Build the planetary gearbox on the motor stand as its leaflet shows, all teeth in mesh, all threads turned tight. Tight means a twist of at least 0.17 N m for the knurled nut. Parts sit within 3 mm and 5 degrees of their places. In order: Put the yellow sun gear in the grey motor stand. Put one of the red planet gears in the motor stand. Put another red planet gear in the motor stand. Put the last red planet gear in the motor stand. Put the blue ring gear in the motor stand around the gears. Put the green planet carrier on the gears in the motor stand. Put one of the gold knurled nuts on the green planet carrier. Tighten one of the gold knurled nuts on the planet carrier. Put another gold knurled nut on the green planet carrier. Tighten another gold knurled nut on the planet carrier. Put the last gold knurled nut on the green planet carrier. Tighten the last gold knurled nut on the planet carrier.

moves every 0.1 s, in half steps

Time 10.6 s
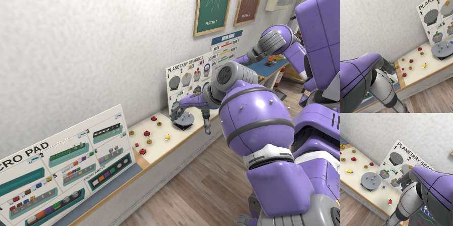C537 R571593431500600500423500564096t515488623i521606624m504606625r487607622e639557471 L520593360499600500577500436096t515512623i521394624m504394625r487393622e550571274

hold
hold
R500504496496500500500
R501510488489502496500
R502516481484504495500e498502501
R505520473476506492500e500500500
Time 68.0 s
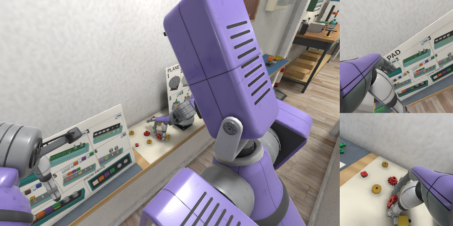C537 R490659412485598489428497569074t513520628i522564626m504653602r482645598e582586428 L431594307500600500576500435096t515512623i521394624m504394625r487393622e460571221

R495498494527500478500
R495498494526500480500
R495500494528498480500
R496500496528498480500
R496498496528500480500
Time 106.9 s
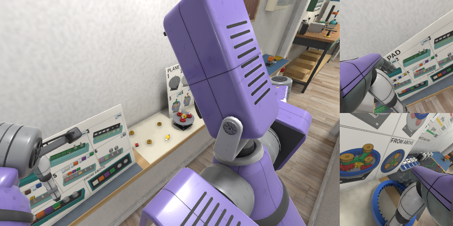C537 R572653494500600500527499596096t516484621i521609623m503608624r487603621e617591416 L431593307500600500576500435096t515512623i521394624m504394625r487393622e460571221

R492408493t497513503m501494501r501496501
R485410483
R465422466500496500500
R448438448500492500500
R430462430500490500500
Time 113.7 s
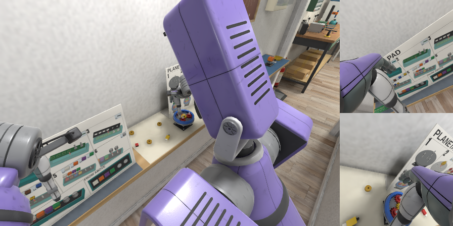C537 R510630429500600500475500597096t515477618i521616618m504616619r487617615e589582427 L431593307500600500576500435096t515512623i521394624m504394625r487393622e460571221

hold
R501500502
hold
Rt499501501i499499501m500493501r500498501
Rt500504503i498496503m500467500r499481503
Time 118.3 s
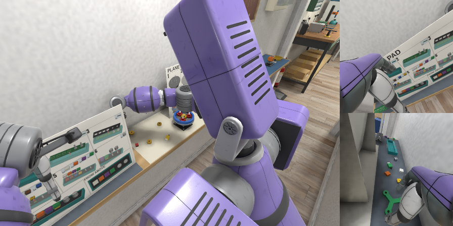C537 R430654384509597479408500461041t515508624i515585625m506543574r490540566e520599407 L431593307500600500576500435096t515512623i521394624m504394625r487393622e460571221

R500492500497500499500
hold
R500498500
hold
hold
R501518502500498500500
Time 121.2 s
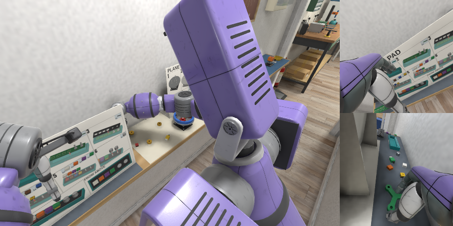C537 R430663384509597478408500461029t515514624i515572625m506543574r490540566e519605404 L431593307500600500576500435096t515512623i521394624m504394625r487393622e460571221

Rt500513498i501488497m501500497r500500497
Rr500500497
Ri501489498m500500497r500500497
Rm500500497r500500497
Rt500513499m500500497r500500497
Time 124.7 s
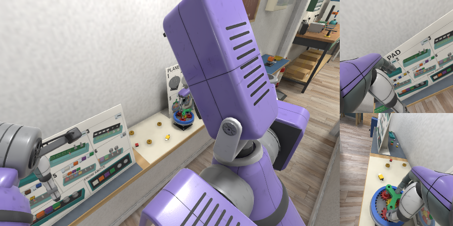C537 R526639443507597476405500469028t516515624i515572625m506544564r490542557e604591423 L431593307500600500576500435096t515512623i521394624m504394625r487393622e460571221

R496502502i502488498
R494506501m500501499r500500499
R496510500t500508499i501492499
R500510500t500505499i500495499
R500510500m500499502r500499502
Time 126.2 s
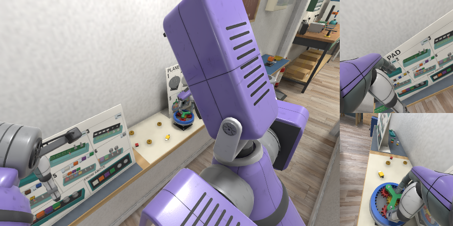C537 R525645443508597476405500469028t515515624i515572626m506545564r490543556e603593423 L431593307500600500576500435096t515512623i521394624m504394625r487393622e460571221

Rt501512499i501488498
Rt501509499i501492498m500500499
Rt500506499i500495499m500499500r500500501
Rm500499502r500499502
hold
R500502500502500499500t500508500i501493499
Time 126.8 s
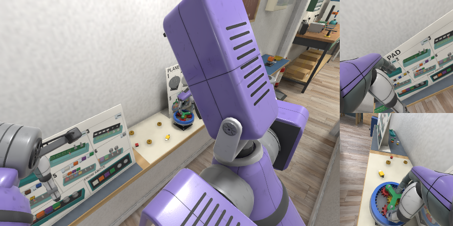C537 R525645443508597477405500469028t515515624i515572625m506544565r490542558e603593423 L431593307500600500576500435096t515512623i521394624m504394625r487393622e460571221

R497504499t500509499i501492498
R497504499501500497500t500510499i501491498m500500499r500501499
R496504500t500512498i501490498m500501498
Rt501513498r500501498
hold
R503502501
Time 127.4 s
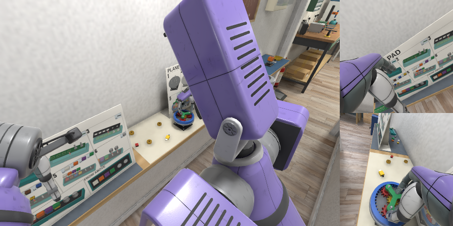C537 R525645443509597477405502469029t515514624i515570625m506545563r490543556e602593423 L431593307500600500576500435096t515512623i521394624m504394625r487393622e460571221

R505502502
R505504502
hold
R499502503
R497502504500500500500i501489498m500500499
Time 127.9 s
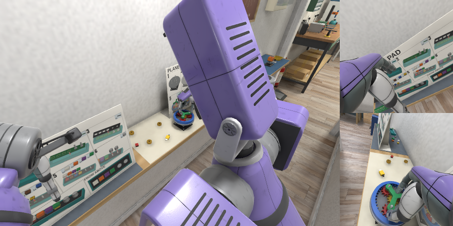C537 R525645443509597477405501469028t515516624i515572625m506545563r490543556e603593423 L431593307500600500576500435096t515512623i521394624m504394625r487393622e460571221

R497502504
hold
R499504498
R500504496
R500502496
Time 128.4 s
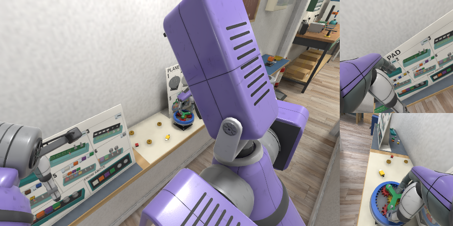C537 R525645443509597478405501469028t515515624i515571625m506545562r490543556e603593423 L431593307500600500576500435096t515512623i521394624m504394625r487393622e460571221

R501502497500502500500
R501502497500512500500
R500504500500520500500
R500504500498516501500
R500502500498504501500
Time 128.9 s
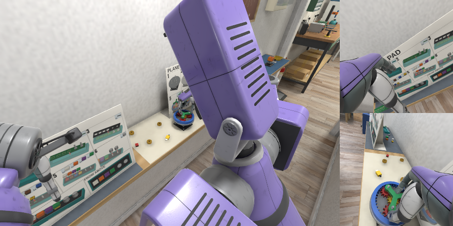C537 R525645443506597477402501478028t513515624i515571625m506545562r490543556e606593422 L431593307500600500576500435096t515512623i521394624m504394625r487393622e460571221

R496504502500480500500
R495504503500462500500
R496502502500472500500
R500502500499492498500
R502502499499516498500
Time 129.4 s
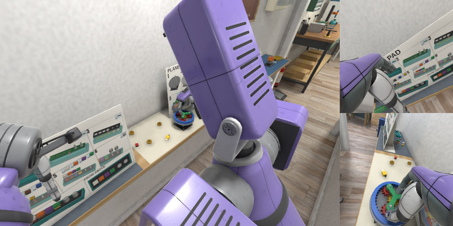C537 R525645443510597478407501463028t517515624i514570625m506545562r490543556e600593424 L431593307500600500576500435096t515512623i521394624m504394625r487393622e460571221

R504504498500532500500
R501502497500524500500
R500502500500508500500
R498504501500488500500
R496504502500474500500
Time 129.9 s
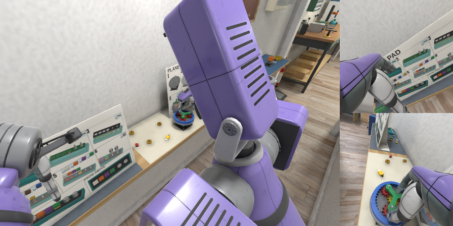C537 R525645443509597477405501469028t515515624i515571625m506545562r490543556e604593423 L431593307500600500576500435096t515512623i521394624m504394625r487393622e460571221

R496504502500480500500
R500504500500494500500
R502502499500510500500
R502502499500520500500
R502504499500516500500
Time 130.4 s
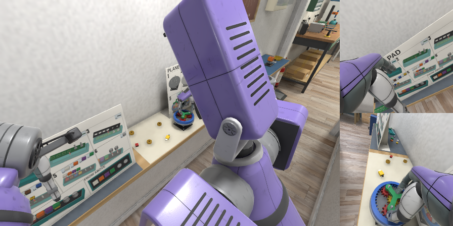C537 R525645443508597477404501472028t515515624i515571625m506545562r490543556e603593423 L431593307500600500576500435096t515512623i521394624m504394625r487393622e460571221

hold
R498504501500498500500
R498504501500492500500
hold
hold
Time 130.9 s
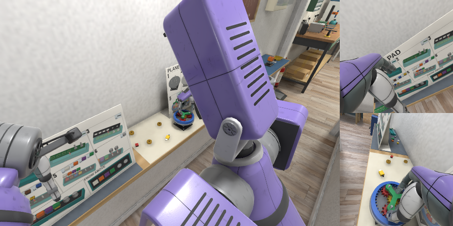C537 R525645443508597477405501470029t515514624i515571625m506545562r490543556e603594423 L431593307500600500576500435096t515512623i521394624m504394625r487393622e460571221

Rt500510499i501493499
Rt500503500i500497500
Rt500499500i500501500
R500504500500498500500t500499500i500501500
Rt500498500i500502500
Rt500498500i500502500
Rt500495500i500508500m500499502r500499501
Rt500496500i500509500m500499506r500499505
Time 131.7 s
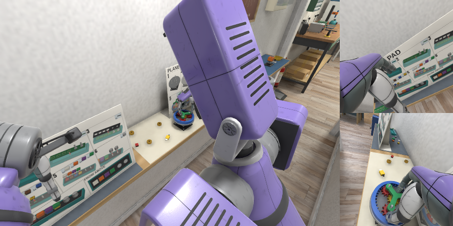C537 R525646443509597477405501469034t515511624i515575625m506545563r490543556e603594423 L431593307500600500576500435096t515512623i521394624m504394625r487393622e460571221

Rt500499500r500497507
Rt500502500m500500506r500498507
Rm500500506r500499505
Rr500500503
Rm500499504
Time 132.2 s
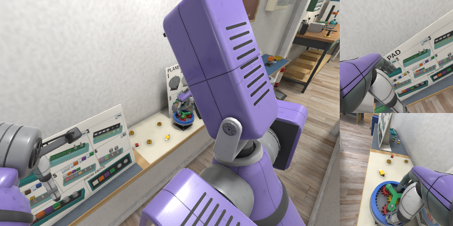C537 R525646443509597477405501469037t515511624i515582625m506544572r490540565e603594423 L431593307500600500576500435096t515512623i521394624m504394625r487393622e460571221

Rr500500501
Rm500500501
R500500500500504500500
R496498502504518498500
R494498501508534498500
R494498501511544499500
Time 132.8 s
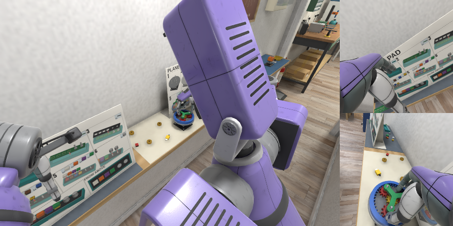C537 R524646443508597478403503478037t515511624i515582625m506544574r490540566e606593422 L431593307500600500576500435096t515512623i521394624m504394625r487393622e460571221

R494498501513548498500
R491498500513550498500
R489498501513550498500t502503501
R489498501513550498500t503506501
R489498501513552498500t501507500i500496500
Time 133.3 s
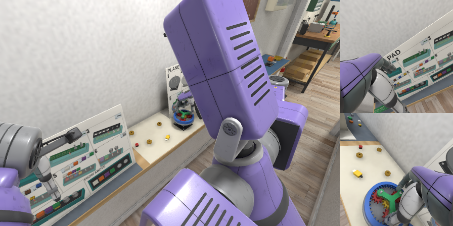C537 R522646444502599489404505527042t515506624i515583625m506544574r490540566e614592418 L431593307500600500576500435096t515512623i521394624m504394625r487393622e460571221

R489498501513550498500t499511500i501491500m500500498r500500498
R489498501513548498500t499513499i501488499m500500497r500500497
R492498502511544499500t500508499i501492499m500500497
R493498504509538500500t500507499i500494499m500500497r500500497
R497500504507524501500t500504500m500500497r500500497e492496506
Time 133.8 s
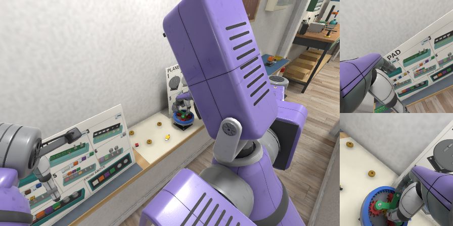C537 R519645444500600499423501564028t516516624i516574625m506544571r490540563e613592418 L431593307500600500576500435096t515512623i521394624m504394625r487393622e460571221

R499500503t500503500i499498500m500500497
Rt500503500i499499500r500501498
Rt500502500i499500500r500501500
Rt500504500i500499500m500500501r500500502
Rt501509499i501494499r500500501
Rt501513499i501491499m500500498r500501498
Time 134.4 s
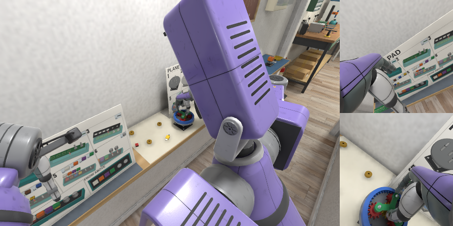C537 R519645445500600500426500567028t515516624i515574625m506544569r490541561e613591418 L431593307500600500576500435096t515512623i521394624m504394625r487393622e460571221

Ri501491499r500500497
Rt500513498i501490499m500500497r500501497
Rm500500497r500501497
hold
Rm500501498
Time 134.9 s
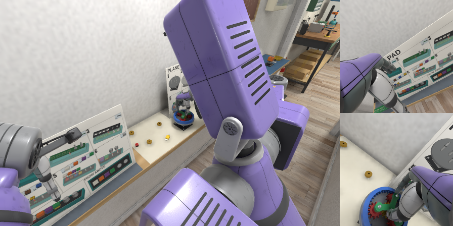C537 R519645445500600500426500567027t516517624i515573625m506544564r490543556e613591418 L431593307500600500576500435096t515512623i521394624m504394625r487393622e460571221

R500504500
R500506500
R498506501
R497506504
hold
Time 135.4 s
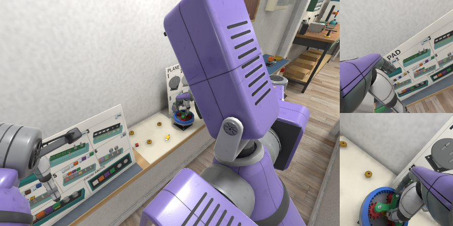C537 R519645445500600500426500567028t515516624i516572625m506545563r490543556e612591419 L431593307500600500576500435096t515512623i521394624m504394625r487393622e460571221

hold
R502506499
R504506496
hold
R504506498500500500500
R504506503
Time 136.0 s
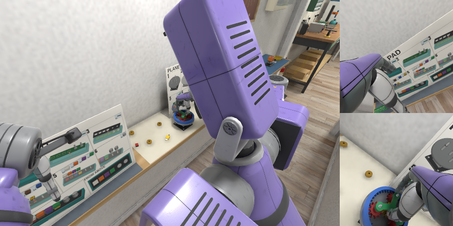C537 R520645444499600501426499567027t515518624i515574626m506545563r490543556e613591418 L431593307500600500576500435096t515512623i521394624m504394625r487393622e460571221

R503506505
hold
hold
R498506501
R496506497
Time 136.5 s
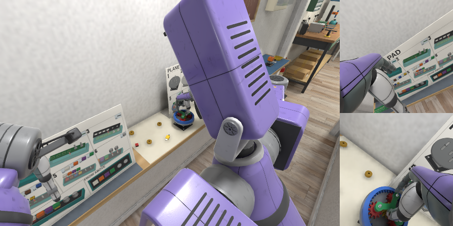C537 R519645445499600501426499567027t515517624i516574625m506545563r490543556e613591418 L431593307500600500576500435096t515512623i521394624m504394625r487393622e460571221

R496506497
R497506499500502500500
R501506502500512500500
R502506504500520500500
R502506504500516500500
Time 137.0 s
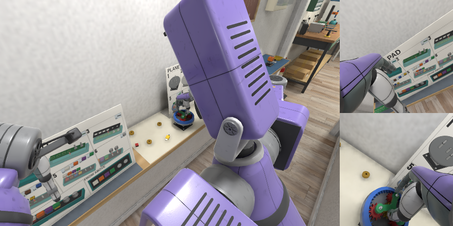C537 R519645445499600501432499573027t513517624i516573625m506545563r490543556e612591419 L431593307500600500576500435096t515512623i521394624m504394625r487393622e460571221

R502506504500502500500t503512499m500500499
R500506500500480500500
R499506498500464500500
R497506499500472500500
R498506501500492500500
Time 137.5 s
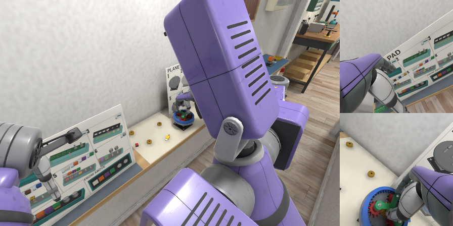C537 R519645445499600501420498561027t517517624i515573625m506545563r490543556e614591418 L431593307499600500576500435096t515512623i521394624m504394625r487393622e460571221

R501506502499516498500
R504506503499532498500
R502506504500526500500
R501506502500508500500
R500506500500486500500
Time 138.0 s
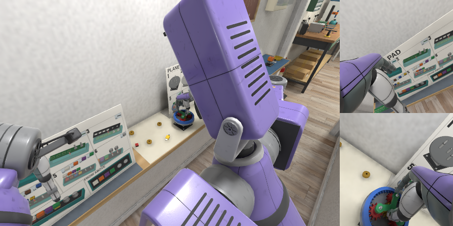C537 R519645445499600501430499571027t514517624i516573625m506545563r490543556e612592419 L431593307500600500576500435096t515512623i521394624m504394625r487393622e460571221

R499506498500474500500
R500506500500480500500
hold
R501504502498510501500
R501504502498522501500
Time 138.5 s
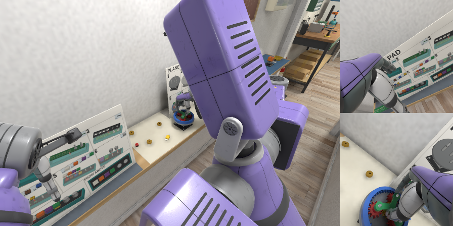C537 R519645445499600501425499567027t516517625i516573625m506545563r490543556e613591418 L431593307500600500576500435096t515512623i521394624m504394625r487393622e460571221

R501506502500518500500
hold
R501504502499496498500
R500506500499490498500
hold
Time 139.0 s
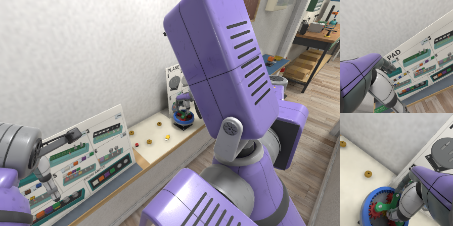C537 R519646445499600501426499567027t516517625i516573625m506545563r490543556e613592418 L431593307500600500576500435096t515512623i521394624m504394625r487393622e460571221

R501504502500498500500
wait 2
Rt501509499i500493499
Rt500503500i500498500
Rt500499500i500501500
Rt500499500i500501500
Rt500498500i500502500
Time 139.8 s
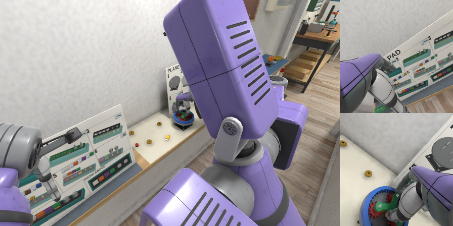C537 R519646445499600501426499567030t516515625i515574626m506545563r490543556e613592418 L431593307500600500576500435096t515512623i521394624m504394625r487393622e460571221

R500502500t500498500i500502500
Rt499495500i500507500m500500502r500499501
Rt499495500i500507500m500499506r500499505
Rt499498500m500498507
Rm500499507r500499506
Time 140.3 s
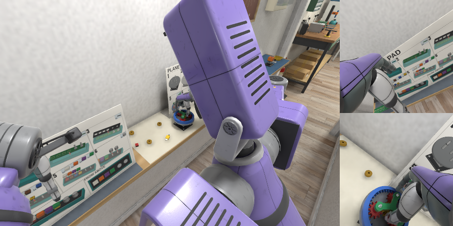C537 R519646445499600501426499567038t515510625i515582626m506543569r490542561e613592418 L431593307500600500576500435096t515512623i521394624m504394625r487393622e460571221

Rm500500506r500499505
Rt500501500r500499504
hold
Rm500500501r500500501
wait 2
R500498500
R502494499497500499500
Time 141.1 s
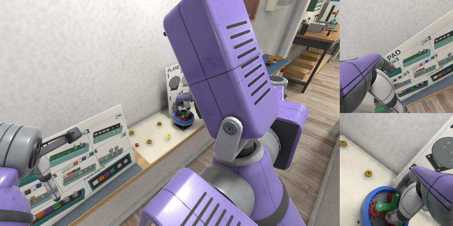C537 R519646445499600500426499567037t515511625i515582626m506543574r490540566e613592418 L431593307500600500576500435096t515512623i521394624m504394625r487393622e460571221

hold
R500498500
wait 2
Rt500504500i500495500
hold
Rt500504500
